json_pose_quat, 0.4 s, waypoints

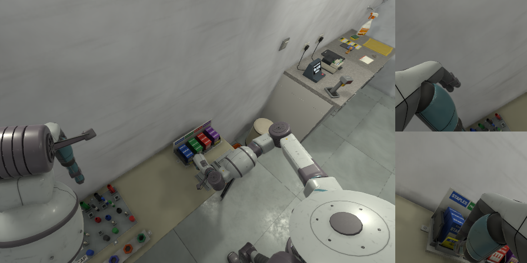R 699 -88 57, 53 -11 -84, 82 -19 54, 0, tips 22 46 153, 25 65 155, 9 55 79. L 681 423 686, 0 0 -100, -100 0 0, 119, tips 21 14 152, 30 -130 154, 6 -130 154. Base. Camera 280 344 1197, 41 -42 -81, -63 -77 8
{"right": {"position": [0.699, -0.088, 0.057], "rotation": [0.216, 0.750, 0.599, 0.180], "gripper": 0.000, "thumb": [0.022, 0.046, 0.153], "index": [0.025, 0.065, 0.155], "middle": [0.009, 0.055, 0.079]}, "left": {"position": [0.681, 0.423, 0.686], "rotation": [0.001, 0.707, -0.707, 0.002], "gripper": 0.119, "thumb": [0.021, 0.014, 0.152], "index": [0.030, -0.130, 0.154], "middle": [0.006, -0.130, 0.154]}, "base": [0.000, 0.000, 0.000]}

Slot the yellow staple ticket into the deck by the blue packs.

{"right": {"position": [0.699, -0.085, 0.050], "rotation": [0.217, 0.752, 0.597, 0.176], "thumb": [0.023, 0.054, 0.150], "index": [0.027, 0.056, 0.152]}}
